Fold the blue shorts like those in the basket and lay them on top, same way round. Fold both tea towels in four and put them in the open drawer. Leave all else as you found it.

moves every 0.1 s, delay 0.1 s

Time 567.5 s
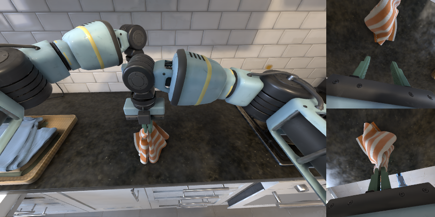C542 R488585317500600501600500501004e564541305 L474576358503600493403501475055e421530304 E500542

R503487503498499500500 L466496491498481499500
R504488503498500500500 L464496489498482499500
R505487503498500500500 L464496488498482499500e464496485
R504486503498500500500 L463497487498481499500e464496483
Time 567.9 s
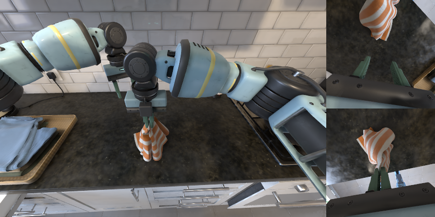C542 R490579318500600498600500502004e564539305 L459575354506599492414501449055e405529298 E500542

R504485503e501489499 L464497487498481500500e467498483
R505486504498499500500e502484498 L467499487498482500500e470501483
R505485504498499500500e503480497 L470498488499482499500e472500482
R505485504498500500500e502484497 L475498488499482499500
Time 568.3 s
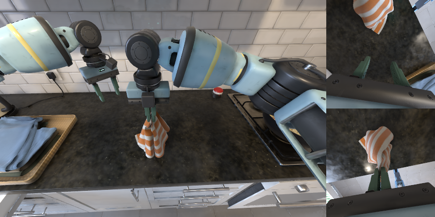C542 R492573320500600495600500503004e565532304 L444573348509599492432501427055e391528291 E500542

R506485504498500499500 L479500488498482499500
R506484504498500500500 L483499490499485500500
R505484504e502487497 L486500491499489500500
R506484504499500500500e502481495 L488500491500491500500
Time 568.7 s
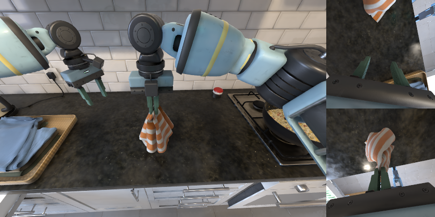C542 R495566321500600492600500502004e566527303 L435573344512599494452500412055e383529285 E500542

R507482504e503483495 L488500490500491500500
R507482504499500500500e501489497 L489500490500491500500
R507483505498500499500e500487496 L490501491499491500500
R507481506e500482494 L492499492500491500500
